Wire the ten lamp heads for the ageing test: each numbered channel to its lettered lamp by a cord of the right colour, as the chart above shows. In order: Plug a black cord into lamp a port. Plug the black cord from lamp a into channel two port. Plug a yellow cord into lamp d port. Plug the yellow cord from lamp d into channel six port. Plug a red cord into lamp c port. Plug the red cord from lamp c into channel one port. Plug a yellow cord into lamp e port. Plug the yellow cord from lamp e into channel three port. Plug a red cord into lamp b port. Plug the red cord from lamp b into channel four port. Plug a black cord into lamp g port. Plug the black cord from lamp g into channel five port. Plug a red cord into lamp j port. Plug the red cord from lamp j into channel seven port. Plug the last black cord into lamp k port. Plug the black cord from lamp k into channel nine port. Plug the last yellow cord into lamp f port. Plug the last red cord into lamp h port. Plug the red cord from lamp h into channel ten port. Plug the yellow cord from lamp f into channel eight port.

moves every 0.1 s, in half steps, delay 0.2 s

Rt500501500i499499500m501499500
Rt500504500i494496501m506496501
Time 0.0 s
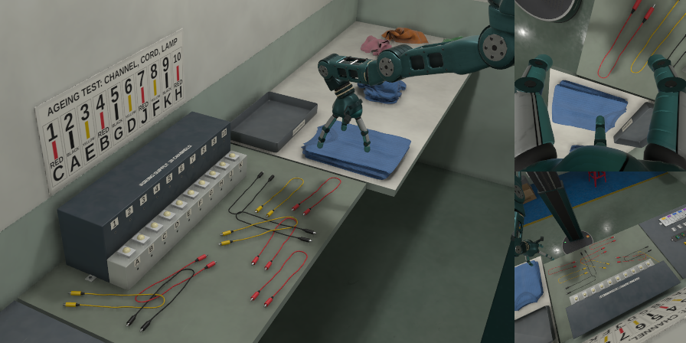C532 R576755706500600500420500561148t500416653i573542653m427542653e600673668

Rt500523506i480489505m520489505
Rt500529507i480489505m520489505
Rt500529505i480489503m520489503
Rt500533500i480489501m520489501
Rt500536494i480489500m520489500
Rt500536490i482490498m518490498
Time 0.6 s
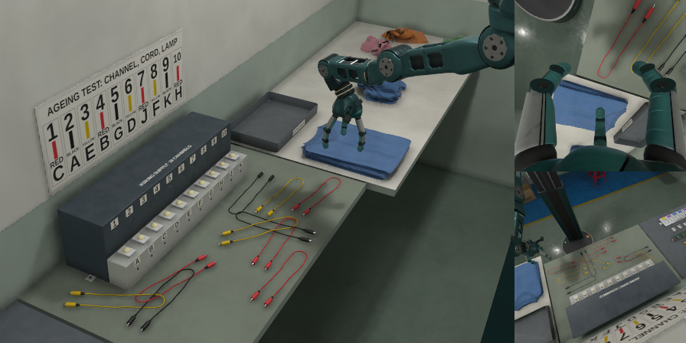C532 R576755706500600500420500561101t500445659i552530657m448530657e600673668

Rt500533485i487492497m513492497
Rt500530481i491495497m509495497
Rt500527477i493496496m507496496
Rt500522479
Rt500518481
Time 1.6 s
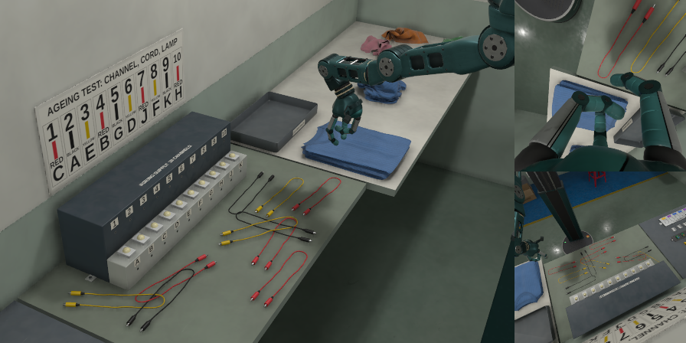C532 R576755706500600500420500561037t500528610i522513652m478513652e600673668

hold
hold
Rt500500501
hold
Rt500500502
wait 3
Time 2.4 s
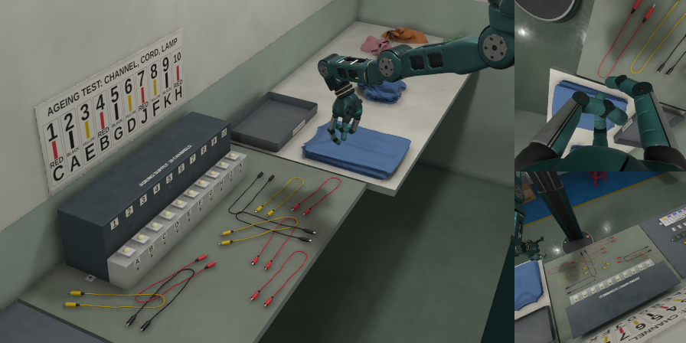C532 R576755706500600500420500561027t500530606i515509652m485509652e600673668

R496504502502502501500
R489510504506506505500
R478518509513512510500
R466528512516518515500
R454534518523526520500
R443536522526536525500
R436540522527544530500
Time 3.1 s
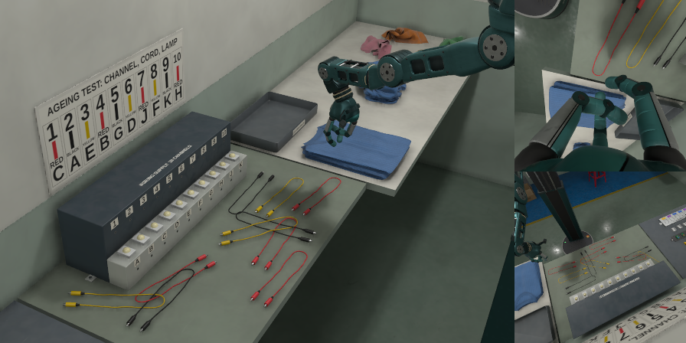C532 R572759707494600508426491566027t500529607i515509652m485509652e601676666

R430536523525554536500
R430532520523564542500
R431524515519574547500
R436520509513582550500
R443516502503588552500
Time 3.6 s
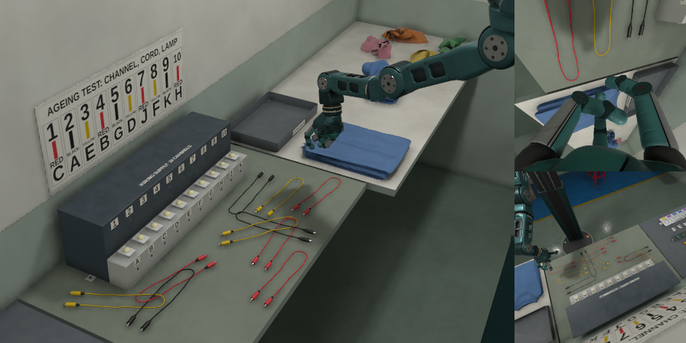C532 R555767714478591536466458584027t500530607i515509652m485509652e602684661

R452512494492592557500
R461510485483594560500
R468506479473594562500
R474504471466590562500
R478502466459586561500
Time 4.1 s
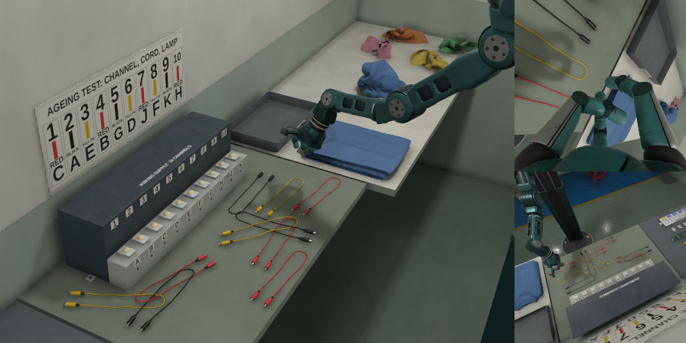C532 R542771714477580555553463577027t500530607i515509652m485509652e607697651

R481498463454580561500
R483496462453572559500
R485492464453564555500
R488490469457556550500
R490486473461548545500
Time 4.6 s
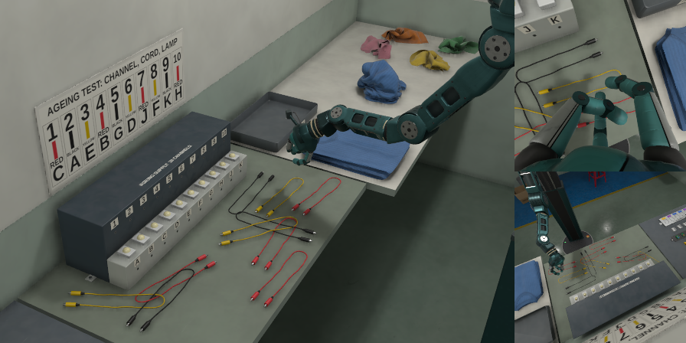C532 R536771705470586542595524519027t500530607i515509652m485509652e615707640

R494488478465538539500
R495488484473530532500
R497492488480522523500
R499494492489512514500
R500496497
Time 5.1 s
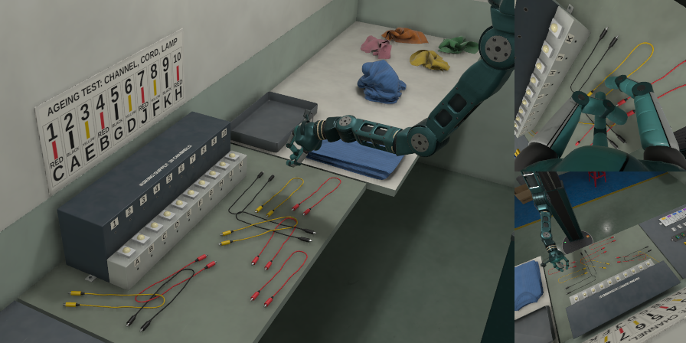C532 R533768699452583529577555469027t500529607i515509652m485509652e621712633

R500498500500502500500
hold
R500500500500500500500
hold
R512496507498496499500
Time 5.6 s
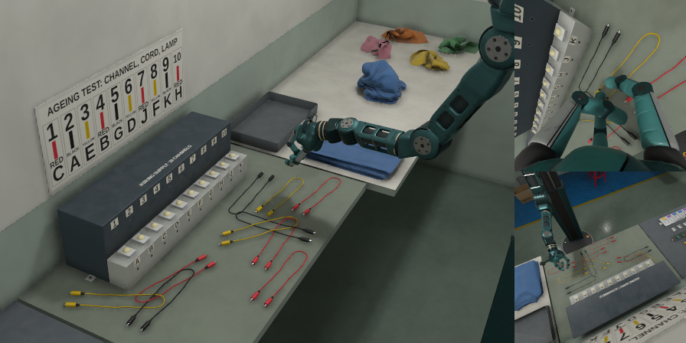C532 R533767697449581528572558461027t500530607i515509652m485509652e622712632

R529490514498492496500
R557482528496486492500
R582478537493480490500
R596472545492476487500
R598472546492474487500
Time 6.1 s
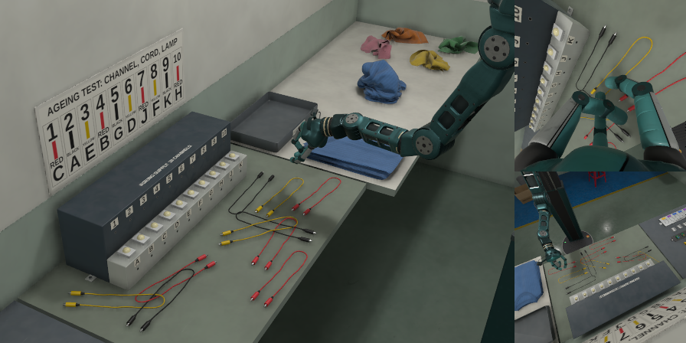C532 R540765701450584523576555465027t500530607i515509652m485509652e626713634

R579476537494478488500
R556484525494484491500
R529492514
hold
hold
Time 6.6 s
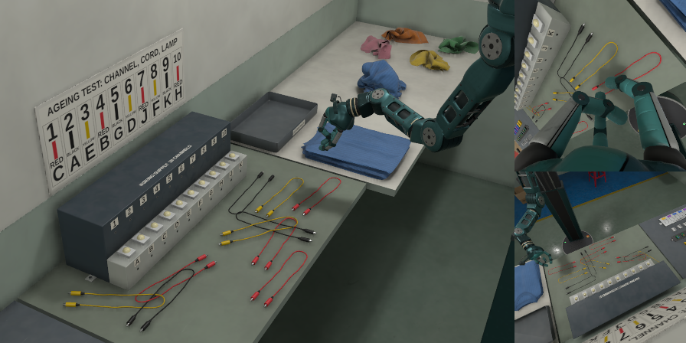C532 R561759710455589509586546477027t500530607i515509652m485509652e631711641

hold
hold
B502500503
B506500510
B511500520
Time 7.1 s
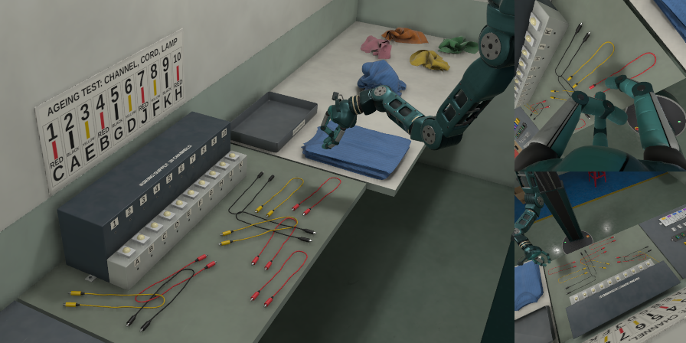C532 R561759710455589509586545477027t500530607i515509652m485509652e631711642

R496500499 B516500529
B522501537
R496502499 B527501546
B531501553
B535502559
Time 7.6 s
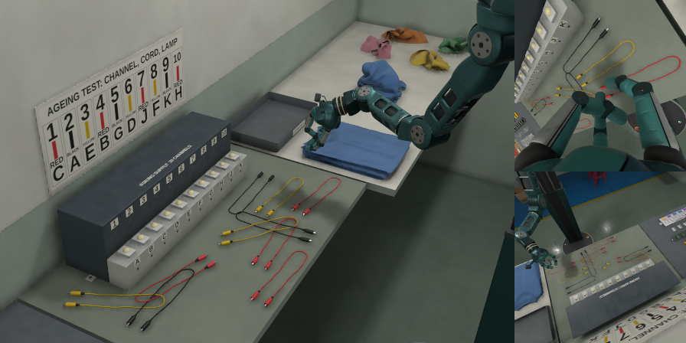C532 R545759704455589505588546485027t500530607i515509652m485509652e623711643

B539502567
R497502498 B542503572
B545503576
R497500498500498500500 B547504580
B549504583
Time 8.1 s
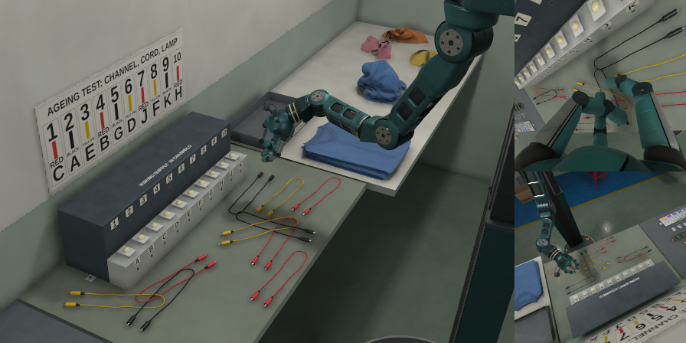C532 R506759684455589494589545506027t500530607i515509652m485509652e598711642

B551504586
B552504586
R500500497 B552504587
B550504586
B550504585
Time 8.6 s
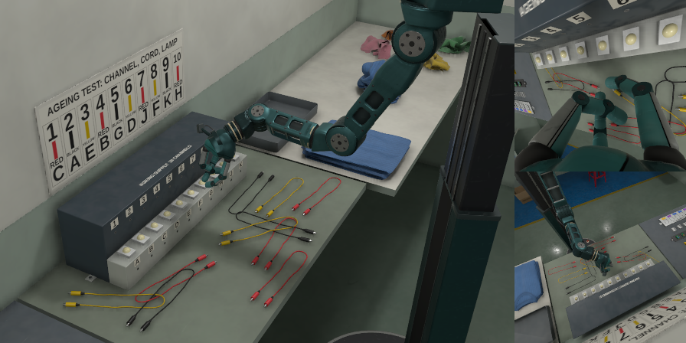C532 R465759645459589481583545533027t500529607i515509652m485509652e565711633

B549504583
B547504578
B544504574
B541503568
R502498501 B537503562
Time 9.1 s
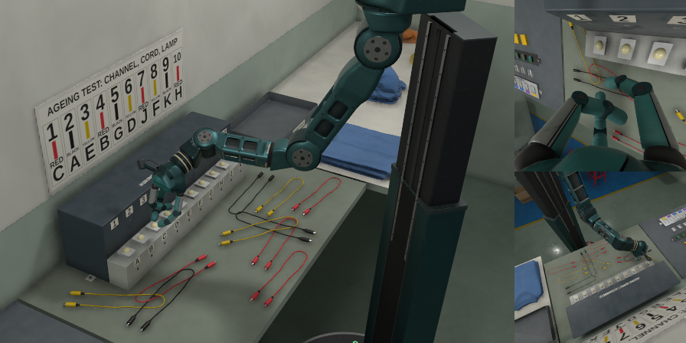C532 R437759596466589470570545556027t500530607i515509652m485509652e536711614

B533503556
B529502549
R503498502 B525502539
B520502532
B515501525
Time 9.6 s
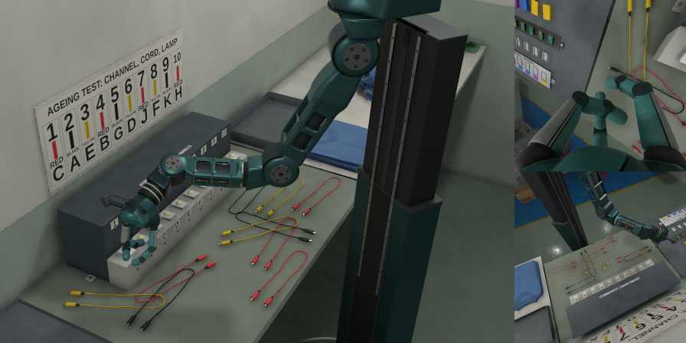C532 R427759558473589463557545569027t500530607i515509652m485509652e519711595

R500498503 B509501515
R501498506500502500500 B504501508
hold
R503498502
hold
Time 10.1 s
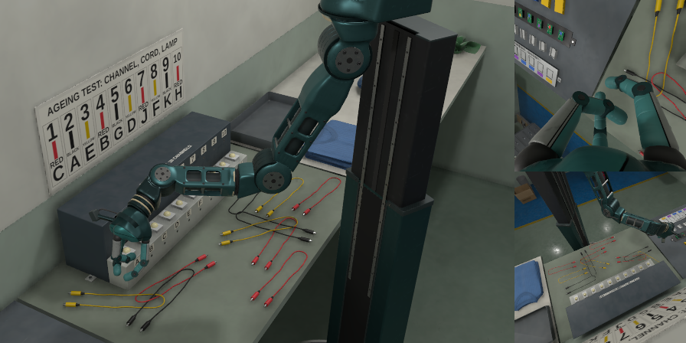C532 R425759547475589462553545572027t500530607i515509652m485509652e514711588

hold
hold
hold
hold
hold
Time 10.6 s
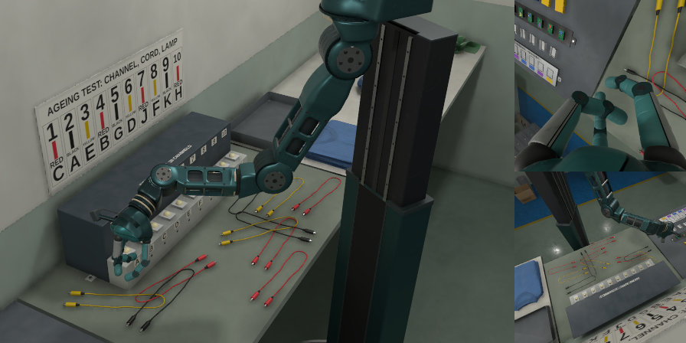C532 R425759547475589462553545572027t500529607i515509652m485509652e514711588

B500500500
R500506500e500506500
R500520500e500518500
R500534500e500534500
R500546500e500542500
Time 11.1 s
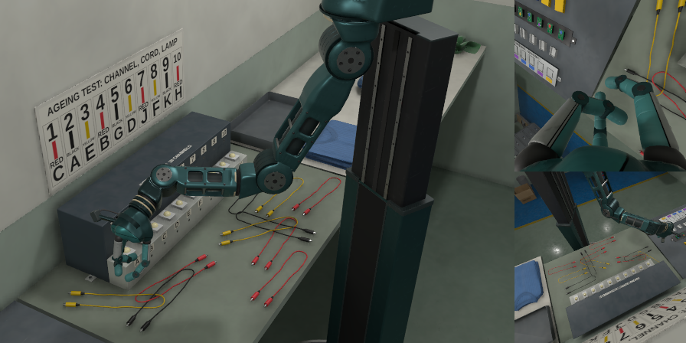C532 R425760547475589462553545572027t500530607i515509652m485509652e514712587

R500554500e498544499
R500552500e498542499
R500544500e500542500
R500538500e500542500
R500540500e500542500
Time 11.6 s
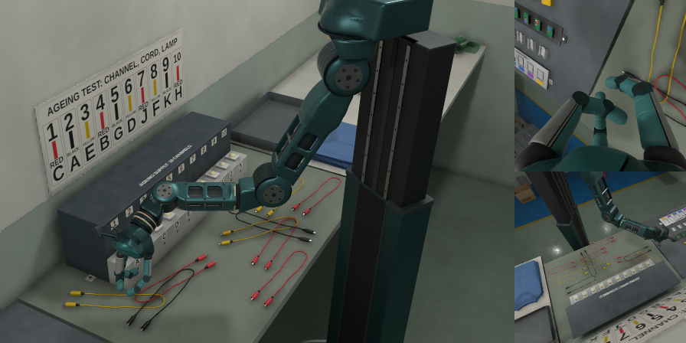C532 R425772547476589462553545572027t500530607i515509652m485509652e514721587

R500542500e500542500
R500544500e500542500
R500540500e500542500
R500540500e500542500
R500540500e500542500
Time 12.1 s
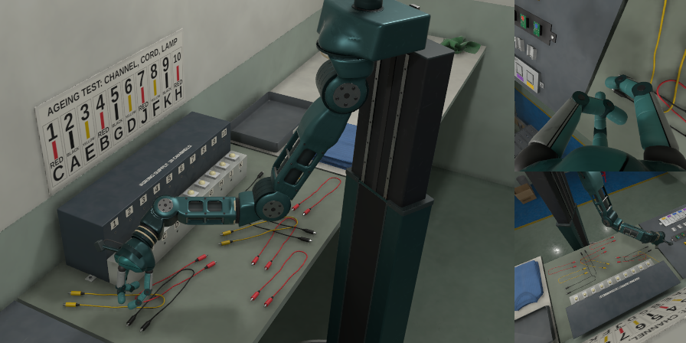C532 R425783547475589462553545572027t500529607i515509652m485509652e514732587

R500538500e500542500
R500526500e500540500
R500512500e500524500
hold
hold
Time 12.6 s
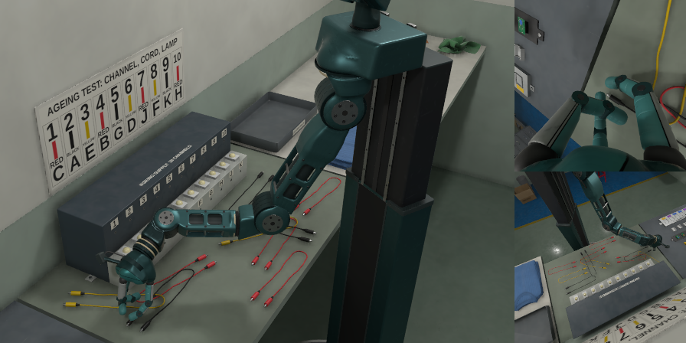C532 R425792547476589462553545572027t500530607i515509652m485509652e514744588

hold
hold
R505494514499494502500
R510488533499488502500
R517494558499482504500
R520506570499478504500
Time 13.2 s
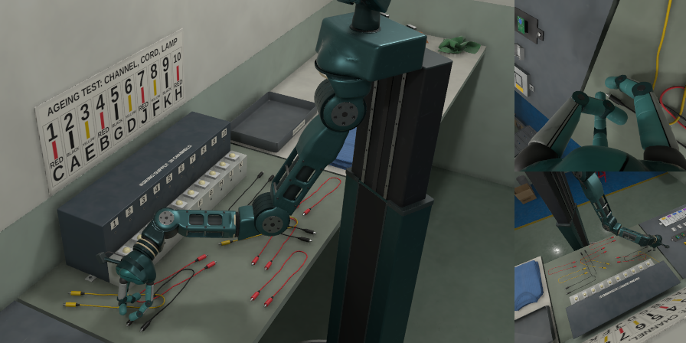C532 R426791549476589461550546573027t500530607i515509652m485509652e514744589

R519518562498480503500
R510522543499484502500
R506518522
R501508508
hold
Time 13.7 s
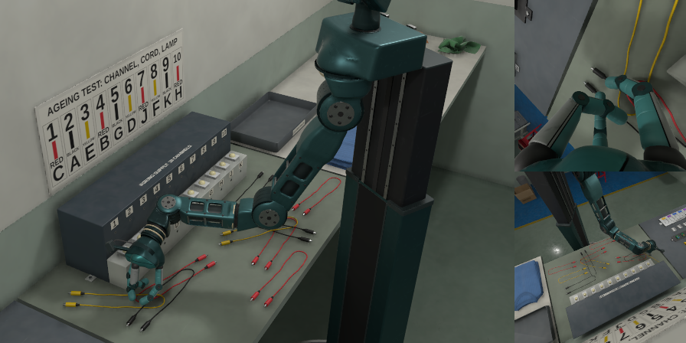C532 R430793562479588457538548579027t500530607i515509652m485509652e514744594

hold
hold
R497510490500494500500
R492520481500486500500
R489530474500482500500
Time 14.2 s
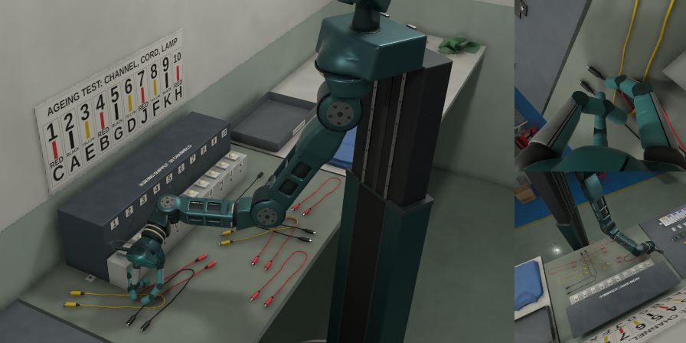C532 R430794563480588457537548580027t500529607i515509652m485509652e513743595

R489534474500484500500
R493534482500490500500
R497526490
R501516498
R503510500500500500500
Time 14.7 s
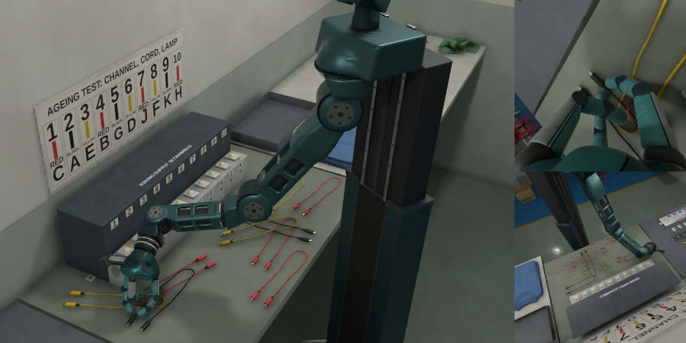C532 R428802557485588454527548584027t500530607i515509652m485509652e503737594

Ri501501502m499501502
Rm498501503
Ri492495500m508495500
Ri483490490m517490490
Ri484491490m516491490
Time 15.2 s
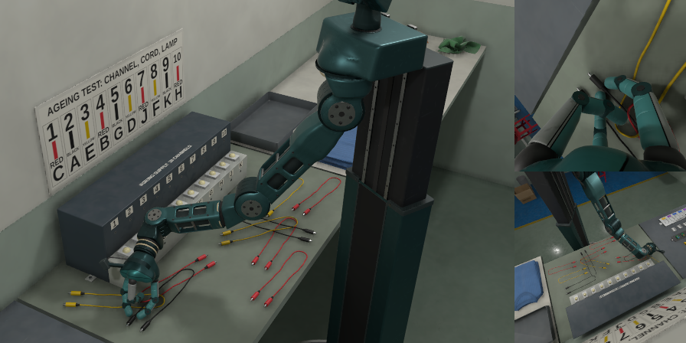C532 R428802557485587454526548583026t500530607i515508652m485508652e502737594

Ri492495494m508496494
Ri494496496m506498496
Rm506497497
Ri494496496m507497497
Ri494496496m507497497
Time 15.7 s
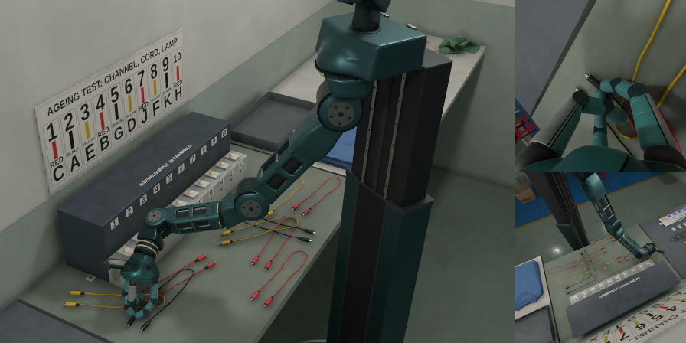C532 R428803557485588454527548583016t500529607i508505649m491505649e502737594

Rt500500498i494495496m506497497
Ri495495497m506498497
hold
hold
R498500499
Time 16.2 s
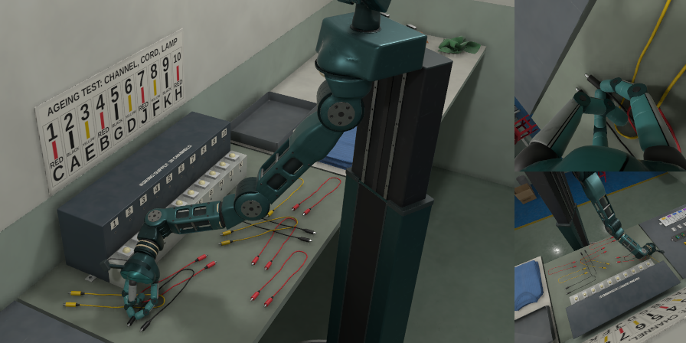C532 R428803557485588454527548583016t500530605i508505649m491505650e503737594

R498498499
R500496500
R500492500t500500502m507496496
R502482501500502503500m509495494
R503472502500504507500m511494493
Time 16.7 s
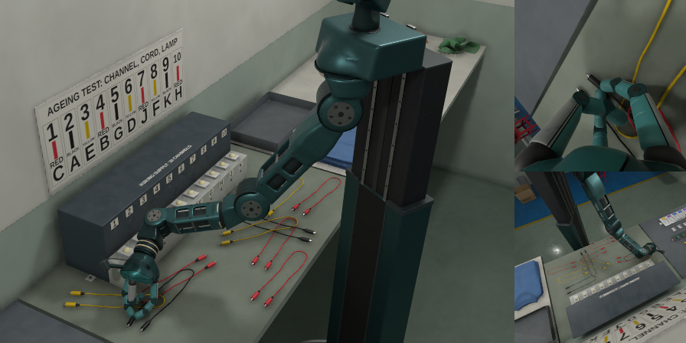C532 R428803557485588454527548583016t500530605i508505650m491505650e503737594

R508466506495514514500t500500498m511493492
R510464510490526523500m512493492
R515464516486540529500
R518466523480552530500
R521468528475560526500
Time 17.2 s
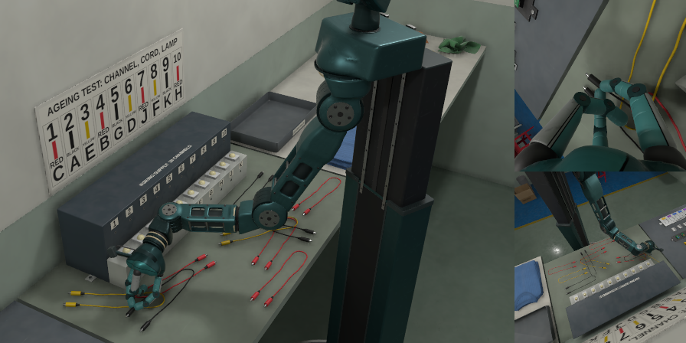C532 R429795559469583454531555578015t500530604i507504649m493504649e514744594

R522470531475566524500
R522472534474570518500
R521472536473570510500
R519476537473568502500
R518480539474566498500
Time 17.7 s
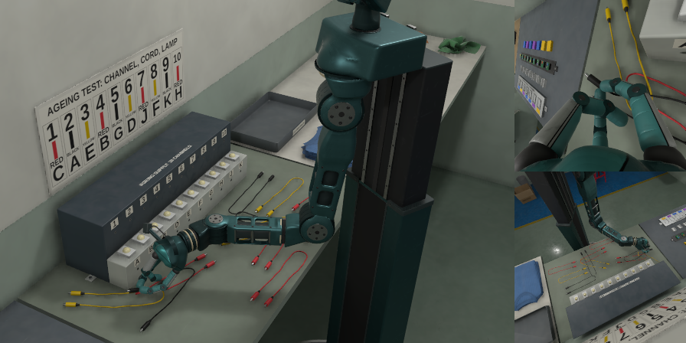C532 R433786567431565467552575540014t500530604i508504649m493504649e544752591

R517488538476560489500
R518494536476556482500
R514494538474556475500
R514498538473556470500
R508504539471554466500
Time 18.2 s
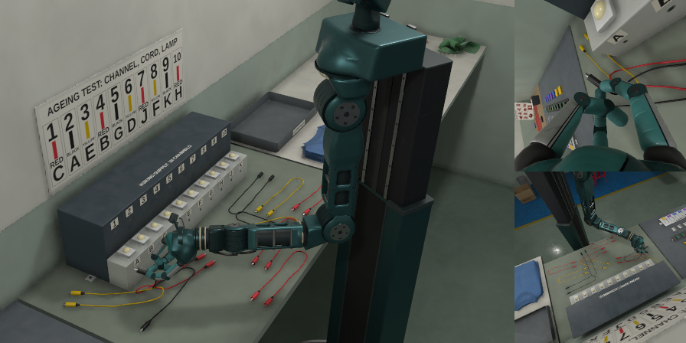C532 R437782577426566492567574490014t500530604i508504650m493504649e557752592

R505514539472550464500
R497526530479536472500
R492534521490520483500
R490526513496508492500
R495512506
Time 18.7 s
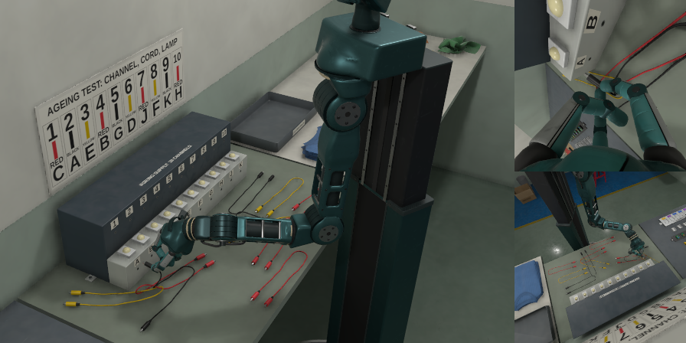C532 R439786586444583501571548448014t500530604i508504650m493504649e549752590

hold
R500502500
hold
hold
hold
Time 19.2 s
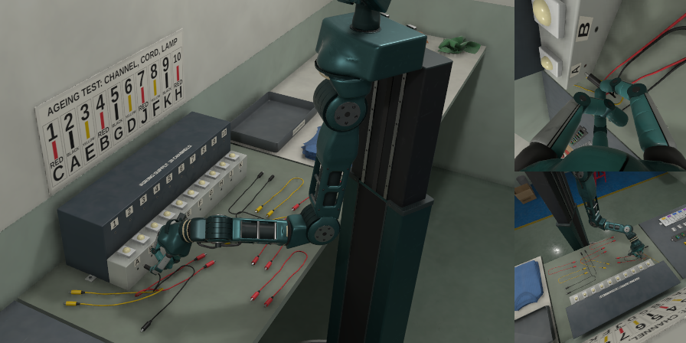C532 R438789587446584501571546446014t500530604i508504650m493504649e546752590

hold
hold
hold
hold
R493500502498494493500
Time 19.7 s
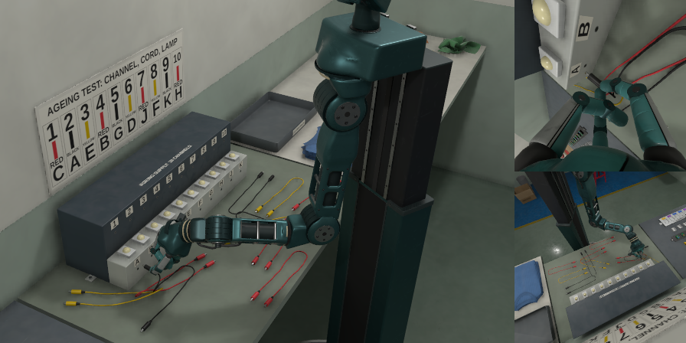C532 R438789587446584501571546446014t500530604i508504650m494504649e546752590

R488504506494488488500
R487512508494488488500
R490522507496492492500
R489518504
R488508506498500499500
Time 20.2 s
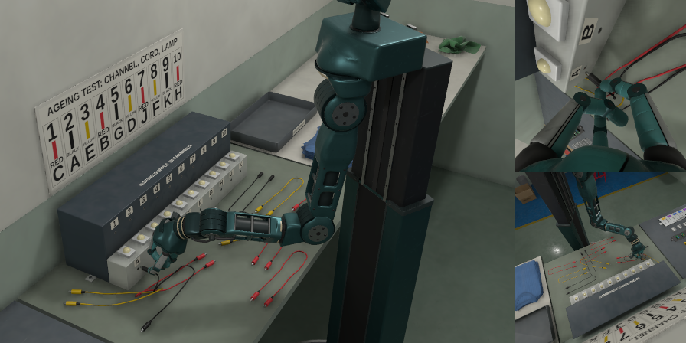C532 R436791588452588495577539450014t500530604i508505650m494503649e543752590

R489500504
R491498506
R494498505
hold
hold
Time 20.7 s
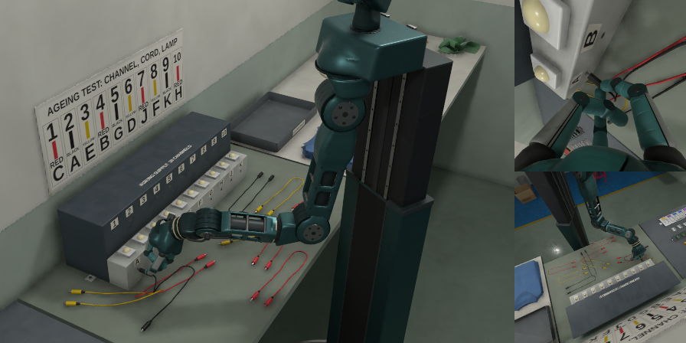C532 R434793589453588494578538450014t500530604i509505650m494503648e540752590

hold
Rt500499499
hold
Rt500499500
Rt500500501
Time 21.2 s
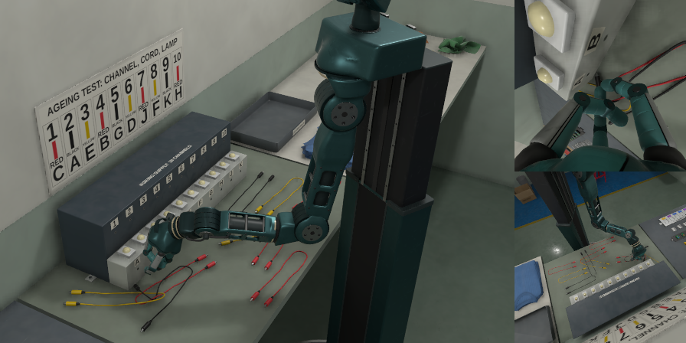C532 R433793589453588494578538450011t500529604i509505650m498501646e540752590

hold
Rt500501502
hold
Rt500501502
Rt500500501
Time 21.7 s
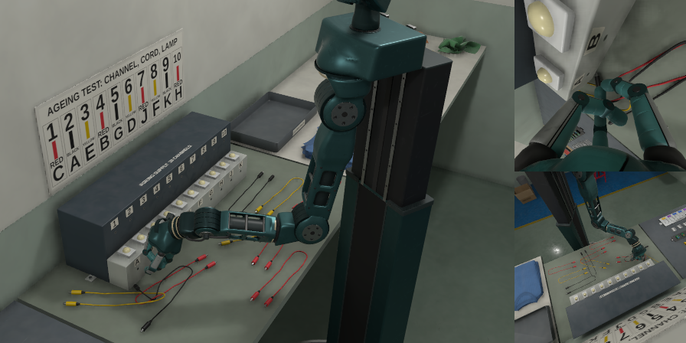C532 R433793589453588494578538450012t500529605i509505650m498501646e540752590

R505500496t500500498
R513500492
R521500488
R522500487
R516500492
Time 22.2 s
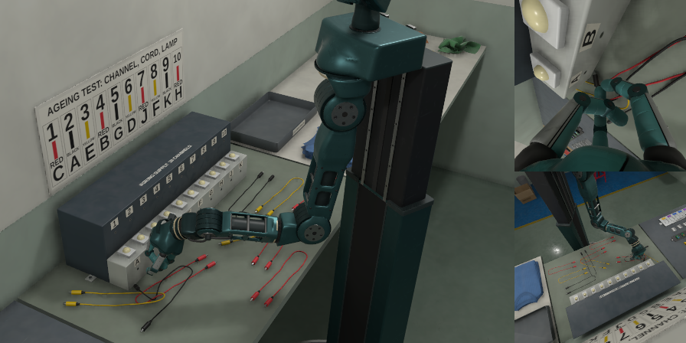C532 R435793589453588494578538450012t500530604i509505650m498501646e541752590

R507500498t500500501
Rt500500502
Rt500500502
Ri502501502m501500502
Ri507504502m487508506
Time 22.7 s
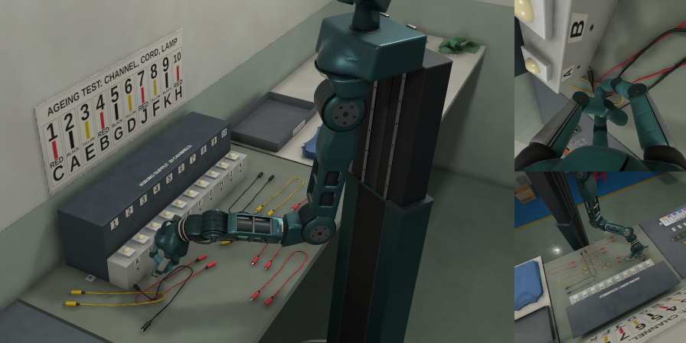C532 R438793587453588494578538450012t500530606i509505650m498501646e544752590

Rt500500498
Rt500499498
hold
hold
hold
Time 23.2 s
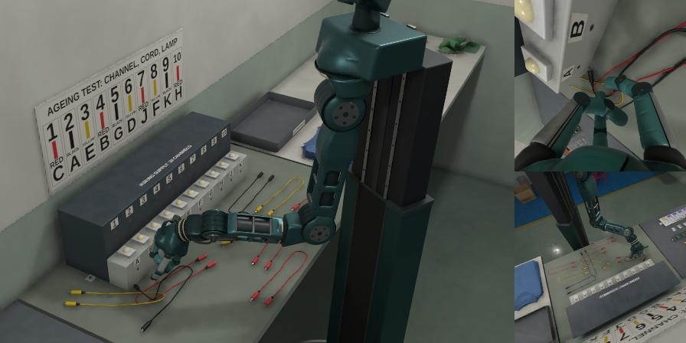C532 R438793587453588494578538450026t500529604i515509652m485509652e544752590

hold
Rt500501501
Rt500501502
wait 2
R503498492506494509500
R505494484510486520500
R508488473516472532500
R510484467520462543500
R512482461522452544500
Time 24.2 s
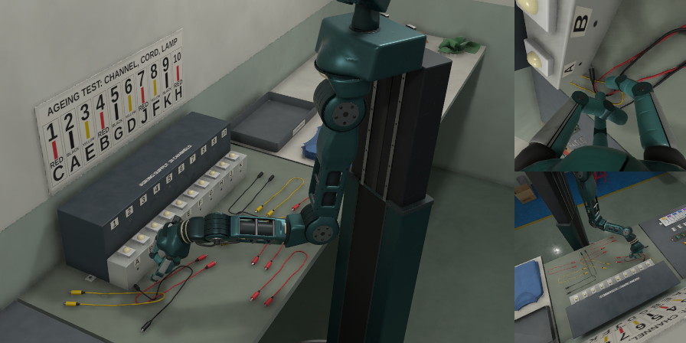C532 R438792585446584495577547457027t500530606i516509652m485509652e550752591

R510482457520448540500
R506486462517452530500
R507496468514456518500
R505498474513460512500
R503504470515452506500
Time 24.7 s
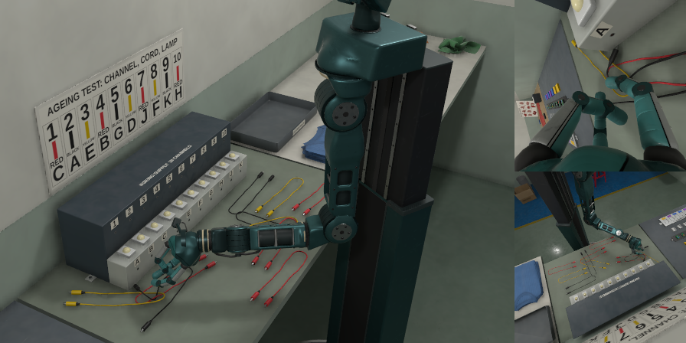C532 R439787576427566483567574495027t500530606i516509652m485509652e558752592

R501508463519442502500
R499516459523434492500
R497522460526432485500
R498520463530434477500
R497518465530438473500
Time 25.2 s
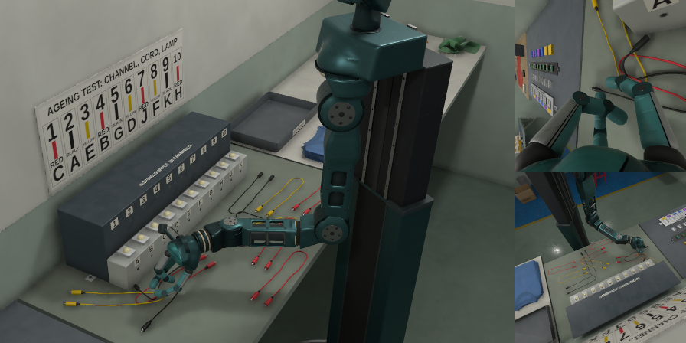C532 R440789565440569459556572540027t500530606i516509652m485509652e548752591

R496512472525450474500
R497506480518464479500
R498502489512480487500
R499500494505490494500
R501500498501496498500
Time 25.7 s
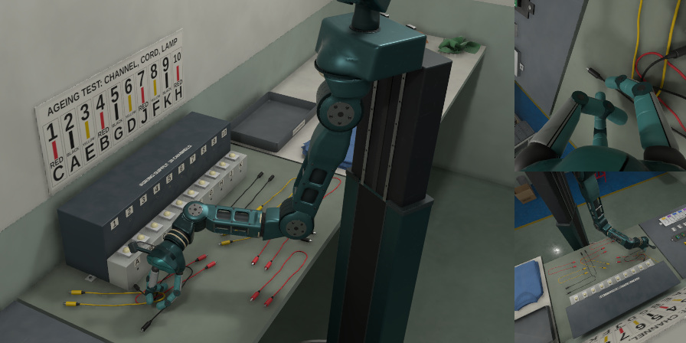C532 R441794558475587457543550576027t500530606i516509652m485509652e528749592

hold
hold
R498502496
R494512488
R490522480
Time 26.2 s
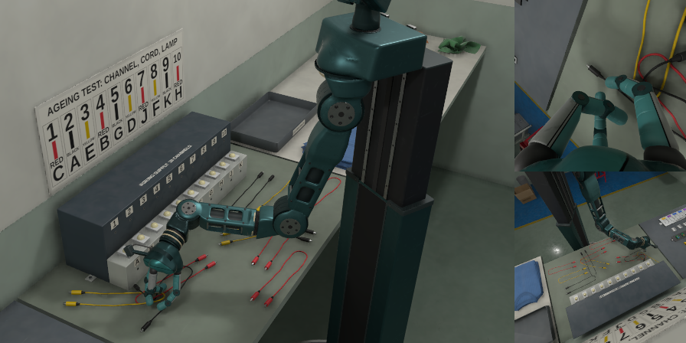C532 R441794558477588458541548577027t500530606i516509652m485509652e527749592

R491532476
R490534477
R492532484
R494526491
R500516497
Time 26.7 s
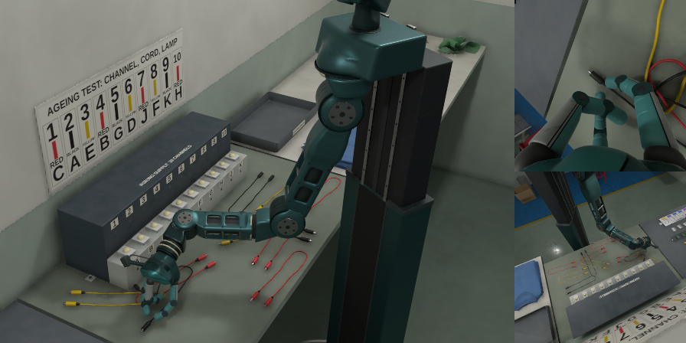C532 R439800554477588458541548577027t500530606i516509652m485509652e525748591

Rm500500501
Ri501501502m499501502
Ri502501503m498501503
Ri492495500m508495500
R501510498i483490490m517490490
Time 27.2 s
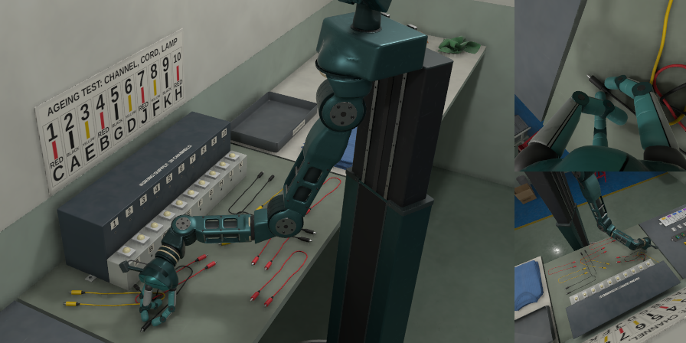C532 R438802553476587458541549577026t500530606i515508652m485508652e523748591

hold
Ri492496494m508496494
Ri494497496m507497496
hold
Rt500500499
